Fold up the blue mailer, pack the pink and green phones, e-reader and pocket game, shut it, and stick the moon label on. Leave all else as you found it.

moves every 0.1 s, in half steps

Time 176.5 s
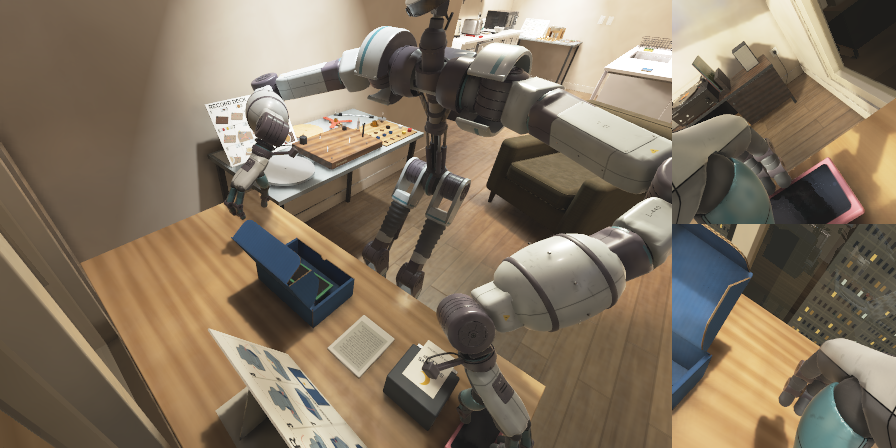C538 R443651455500600500430500428066t521515653i530601655m506601654e439598588 L584678308502600502430500572049t521475653i530407654m506404655e660569360

L502498501
L502498501
hold
hold
L500448500
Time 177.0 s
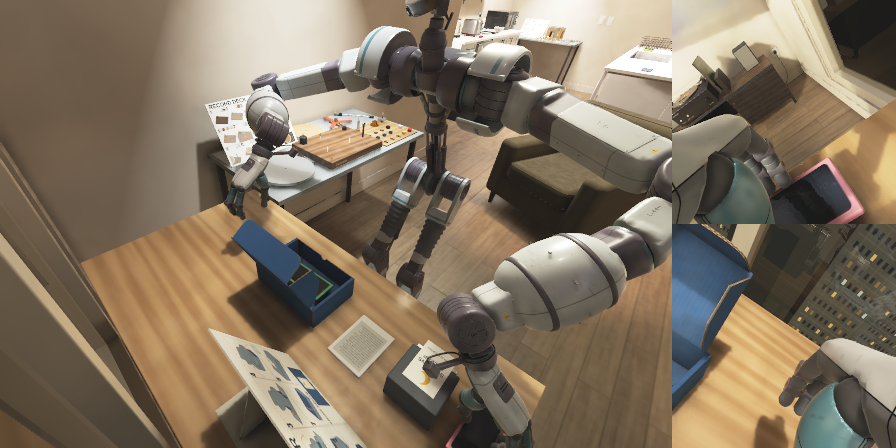C538 R443651455500600500430500428066t521515653i530601655m506601654e439598588 L584677308502600502430500572049t521475653i530407654m506404655e660569360

L497400505500502500500e532466510
L478388528499516502500e535464512
L459412556500532500500e523470509
L439448577500546500500
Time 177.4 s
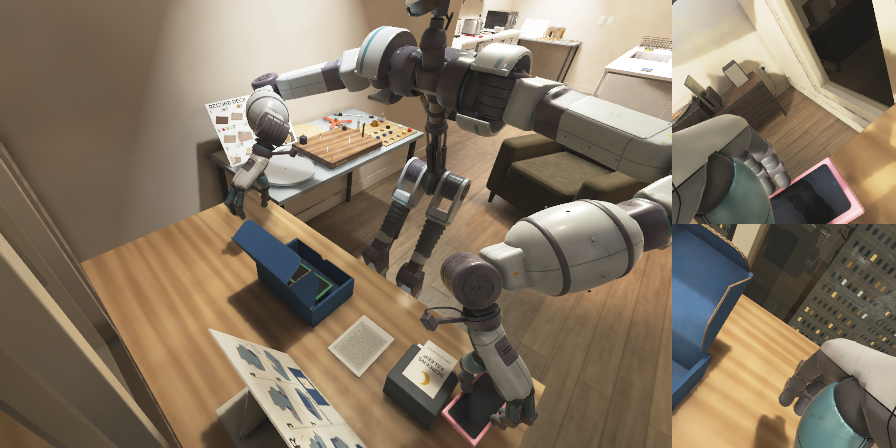C538 R443651455500600500430500428066t521515653i530601655m506601654e439598588 L580658314502600501439500579049t521475653i530407654m506404655e667563362

L427478588500552500500
L423496597501556498500
L422498599500558500500e485496494
L423498600502558501500e483492493
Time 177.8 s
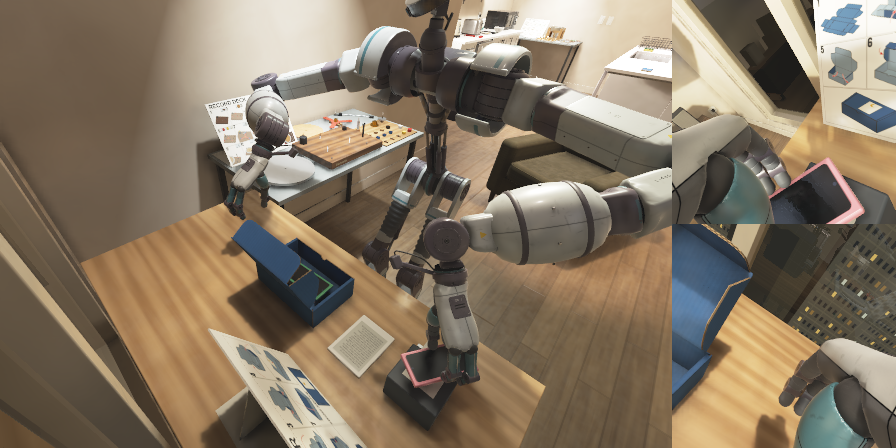C538 R443651455500600500430500428066t521515653i530601655m506601654e439598588 L563655336503600499480502598049t521475653i530407654m506404655e665562361

L423496600502558501500e481496492
L423496600502558501500e480500491
L423498597502558501500e471502490
L421498596502556501500e459496486
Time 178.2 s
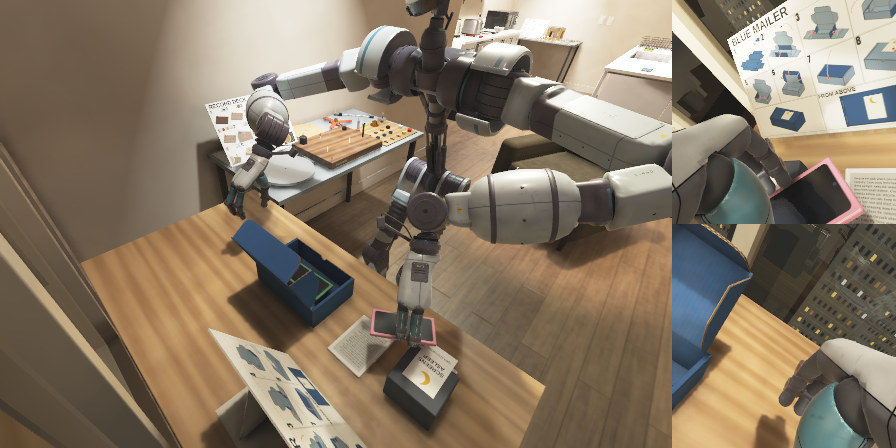C538 R443651455500600500430500428066t521515653i530601655m506601654e439597588 L547654356503600498522501598049t521475653i530407654m506404655e659562359

L421498596502552501500e448494484
L418498597502546501500e435498482
L417498596501540503500e420498481
L414502593502530501500e402502481
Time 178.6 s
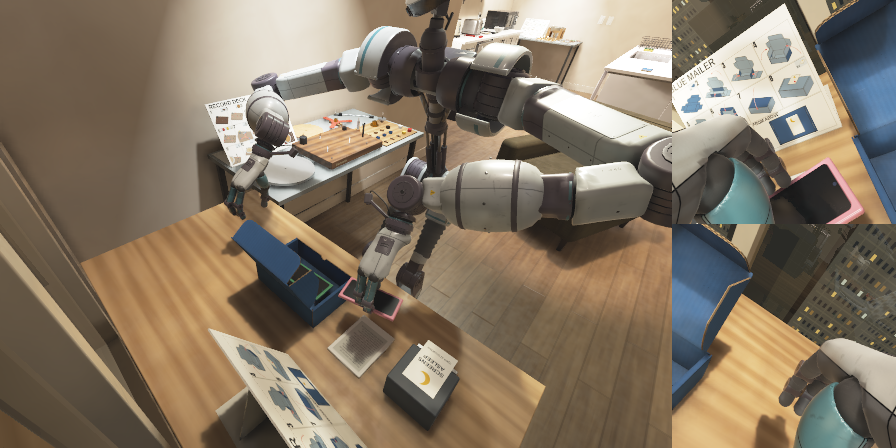C538 R443651455500600500430500428066t521515653i530601655m506601654e439598588 L530654377502600497551502586049t521475653i530407654m506404655e645561355

L411502589502524501500e389506484
L409502586502518501500e381506489
L411504587502516501500e377506495
L411502587502514501500e377508502
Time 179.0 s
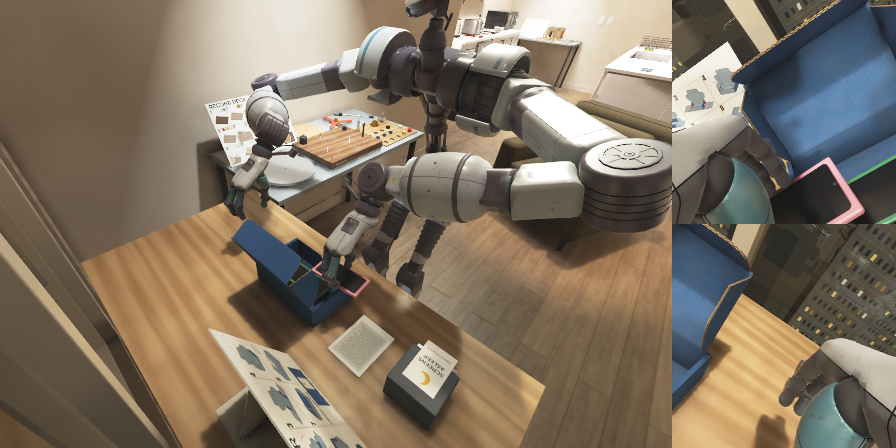C538 R443651455500600500430500428066t521515653i530601655m506601654e439598588 L511655395501600498562501578049t521475653i530407654m506404655e620562353

L411500587502514501500e376510511
L411502587502514501500e377510517
L417502581500514500500e386510521
L449500550e431506515
